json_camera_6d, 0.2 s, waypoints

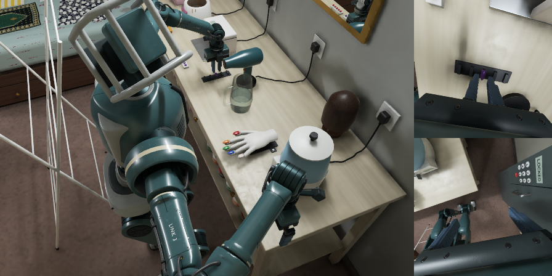R 176 216 871, 1 63 78, 27 75 -61, 110. L 47 -339 1645, 2 63 78, 93 -29 21, 19. Base. Camera 1117, -1 -63 -78
{"right": {"position": [0.176, 0.216, 0.871], "rotation": [0.962, -0.220, 0.163, 0.274, 0.746, -0.607], "gripper": 0.110}, "left": {"position": [0.047, -0.339, 1.645], "rotation": [-0.354, -0.723, 0.593, 0.935, -0.285, 0.211], "gripper": 0.019}, "base": [0.000, 0.000, 0.000]}

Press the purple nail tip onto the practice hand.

{"right": {"position": [0.176, 0.216, 0.871], "rotation": [0.962, -0.220, 0.164, 0.274, 0.746, -0.607], "gripper": 0.110}, "left": {"position": [0.047, -0.336, 1.649], "rotation": [-0.354, -0.724, 0.593, 0.935, -0.285, 0.211], "gripper": 0.019}, "base": [0.000, 0.000, 0.000]}
